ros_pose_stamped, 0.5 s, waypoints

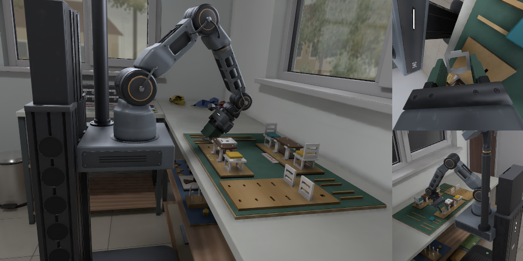R 350 113 73, -63 1 -77, 64 56 -52, 49. Base. Camera 49 -905 372, 23 94 -26, 97 -22 6
pose: {position: {x: 0.3496, y: 0.1128, z: 0.0728}, orientation: {x: -0.441, y: -0.832, z: 0.154, w: 0.299}}
gripper: {position: 0.0492}
base: {forward: 0.0000, left: 0.0000, turn_left: 0.000}

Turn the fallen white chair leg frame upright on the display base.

pose: {position: {x: 0.3524, y: 0.1127, z: 0.0769}, orientation: {x: -0.581, y: -0.728, z: 0.226, w: 0.285}}
gripper: {position: 0.0392}
base: {forward: 0.0001, left: 0.0000, turn_left: 0.000}
